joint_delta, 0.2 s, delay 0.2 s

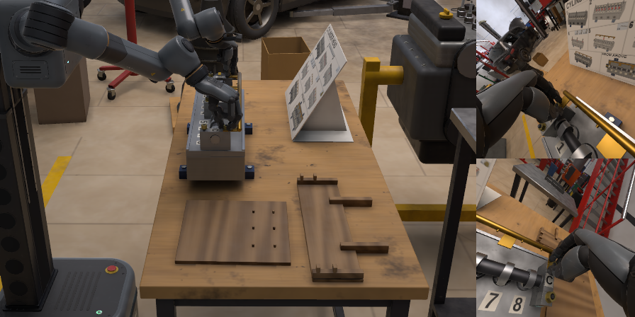R joints 98 89 -115 128 43 -53 94, 579 -268 187, 7 -1 -100, 97 -23 7, 7, tips 17 34 124, 24 57 125, 6 57 125, -13 40 67. L joints 109 46 -111 107 85 -92 149, 579 144 187, 2 6 -100, -32 -95 -7, 7, tips 17 -34 124, 25 -59 125, 6 -57 125, -13 -40 66. Torso joints 672. Base. Camera 617 -1826 865, 0 89 -45, 100 1 0

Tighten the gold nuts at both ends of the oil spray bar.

R517431506489550350667493t502522491i499490496m500489495r500500497 L507562473586378580393493t502478491i499513495m500511494r500500497 B500500500
